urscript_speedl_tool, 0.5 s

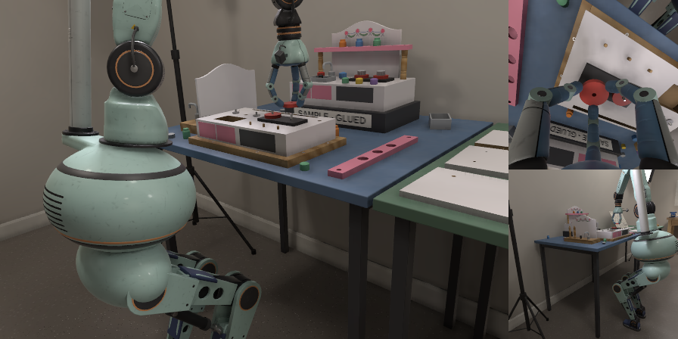R 85 166 1005, 1 100 0, -65 0 76, 40, tips 0 -27 146, 25 15 146, -25 14 146. Base. Camera 1060, -2 32 95, 100 7 0

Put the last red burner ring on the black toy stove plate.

speedl(in_tool([-0.001, 0.007, 0.020, 0.00, 0.00, 0.00]), a=5)
rq_move(209)
set_thumb([0.000, 0.000, 0.000])
set_index([0.000, 0.000, 0.000])
set_middle([0.000, 0.000, 0.000])
set_base([0.000, 0.000, 0.000])
